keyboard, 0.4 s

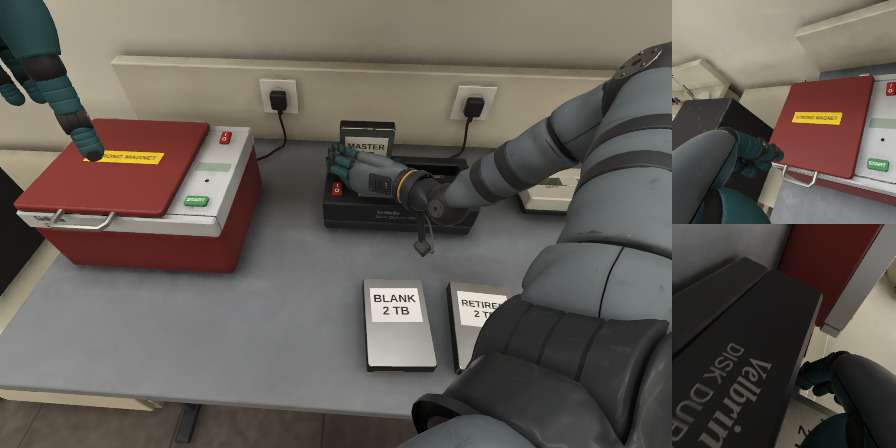R 57 434 528, -2 27 96, -100 1 -3, 96, tips 15 -17 120, 21 107 124, 4 111 123, -12 112 119, -27 105 102. L -219 151 248, 0 100 0, 66 0 -75, 96, tips 15 12 123, 21 -106 124, 4 -106 125, -13 -107 122, -28 -104 102. Camera 1333, 0 76 65, 100 0 0

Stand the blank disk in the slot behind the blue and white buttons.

R> r24 s46 k3 ring -1 0 0 little 0 1 -1
